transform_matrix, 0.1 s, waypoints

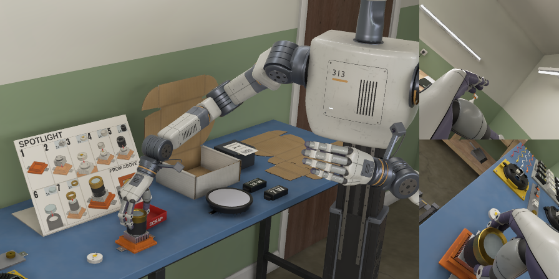R 332 -549 79, 0 0 -100, 98 -18 0, 50, tips 15 14 124, 24 80 125, 6 79 125, -10 42 56, -22 42 51. L 596 42 523, 22 -97 10, -89 -24 -39, 96, tips 15 12 123, 21 -106 124, 4 -106 125, -13 -107 122, -28 -104 102. Base. Camera 1896 445 1043, -84 -41 -35, -45 89 4
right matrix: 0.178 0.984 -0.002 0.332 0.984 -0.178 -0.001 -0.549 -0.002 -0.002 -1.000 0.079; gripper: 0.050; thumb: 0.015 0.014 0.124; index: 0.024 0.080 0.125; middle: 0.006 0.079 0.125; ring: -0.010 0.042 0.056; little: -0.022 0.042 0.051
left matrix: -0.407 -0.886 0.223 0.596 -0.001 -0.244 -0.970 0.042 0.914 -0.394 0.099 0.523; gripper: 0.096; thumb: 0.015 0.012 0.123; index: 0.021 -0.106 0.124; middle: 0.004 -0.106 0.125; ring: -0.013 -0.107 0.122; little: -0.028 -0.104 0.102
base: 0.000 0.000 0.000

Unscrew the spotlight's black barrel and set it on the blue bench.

right matrix: -0.408 0.913 -0.003 0.331 0.913 0.408 -0.006 -0.550 -0.004 -0.005 -1.000 0.079; gripper: 0.036; thumb: 0.016 0.038 0.120; index: 0.023 0.067 0.124; middle: 0.006 0.067 0.123; ring: -0.011 0.042 0.056; little: -0.021 0.041 0.052
left matrix: -0.406 -0.886 0.223 0.597 0.000 -0.244 -0.970 0.042 0.914 -0.394 0.099 0.523
